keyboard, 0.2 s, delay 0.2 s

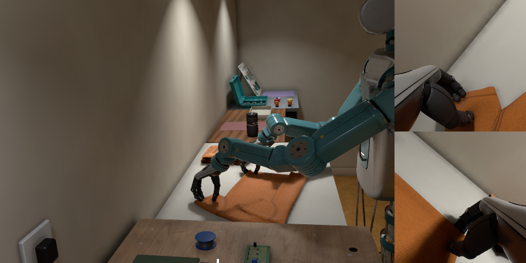R 177 593 1588, 0 100 0, -91 0 42, 25, tips 15 27 124, 21 66 126, 4 67 126. L -4 593 1351, 0 100 1, 91 1 -42, 31, tips 15 -23 124, 21 -70 125, 4 -69 125. Base. Camera 609, -2 25 97, 100 7 0

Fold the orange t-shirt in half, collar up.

R> d2 s1 x14 thumb -1 2 0 index 0 -4 0 middle 0 -3 0 L> d2 s1 x12 thumb 0 -1 0 index 0 3 0 middle 0 3 0
